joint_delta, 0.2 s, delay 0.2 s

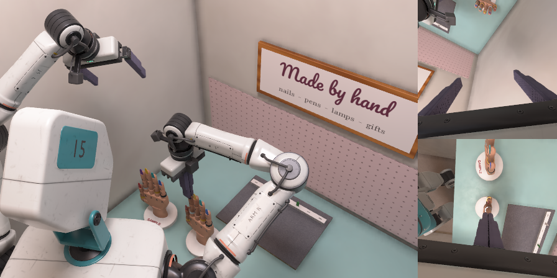R joints 124 43 -98 113 -61 94 16, 370 -162 1047, 0 0 -100, 81 -59 0, 1. L joints 151 2 -101 46 -60 97 -128, 496 15 1379, 56 -10 -82, -5 99 -15, 128. Torso joints 318. Base. Camera -338 -342 1930, 73 11 -68, 9 -99 -6

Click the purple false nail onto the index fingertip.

R501499501498502502499512 L500500500501500500500500 B500500500
